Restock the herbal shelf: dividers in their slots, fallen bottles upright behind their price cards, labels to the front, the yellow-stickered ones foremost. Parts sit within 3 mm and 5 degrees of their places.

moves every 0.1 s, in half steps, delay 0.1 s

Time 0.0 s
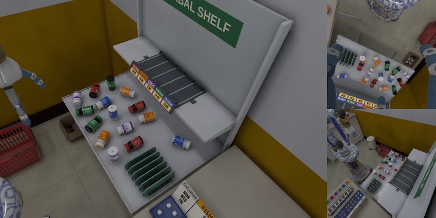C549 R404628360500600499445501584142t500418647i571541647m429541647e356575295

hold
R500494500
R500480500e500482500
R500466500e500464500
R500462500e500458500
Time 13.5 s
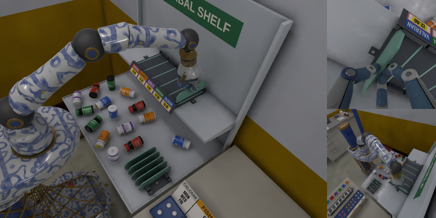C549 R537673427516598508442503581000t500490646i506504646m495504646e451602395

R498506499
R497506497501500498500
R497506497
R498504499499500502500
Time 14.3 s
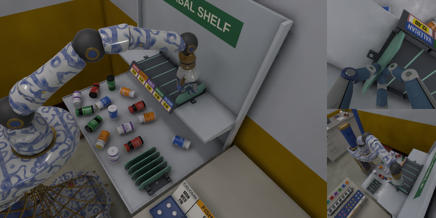C549 R537677427515599507442503581000t500490646i506504646m495504646e451602395

R503508503497500503500
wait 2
Rt500512493i486491490m514491490
Rt500504498i495497497m505497497
Rt500499500i501500500m499500500
Rt500499500i501500500m499500500
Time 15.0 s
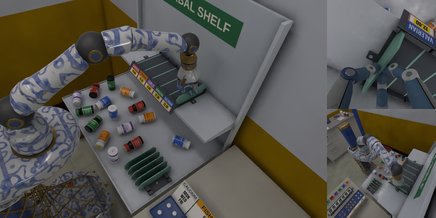C549 R537678427514599506442503581002t500489646i507505646m494505646e453605396

Rt500499500i501501500m499501500
Rt500498500i502501500m498501500
Rt500495500i506503500m494503500
Rt500493500i508504500m492503500
Rt500496500
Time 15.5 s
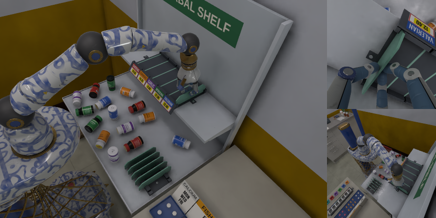C549 R537678427514599506442503581009t500485647i510506646m491506646e453605396

Rt500499500
Rm498501501
hold
hold
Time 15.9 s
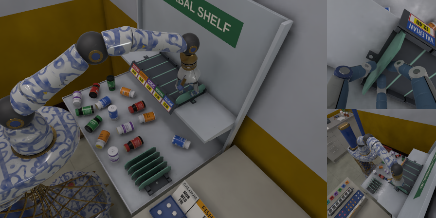C549 R537678427514599506442503581021t500481647i516510646m485509646e453605396

hold
hold
hold
hold
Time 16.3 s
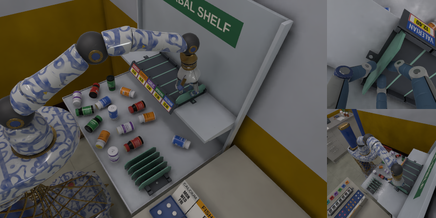C549 R537678427514599506442503581021t500481647i516510647m484509647e453605396

hold
hold
hold
R500486500
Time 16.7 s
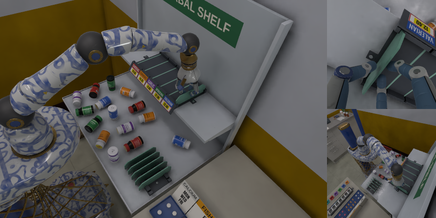C549 R537678427514599506442503581021t500481647i516510647m484509647e453605396

R500472497
R495470481
R488474461
R476492431502500501500
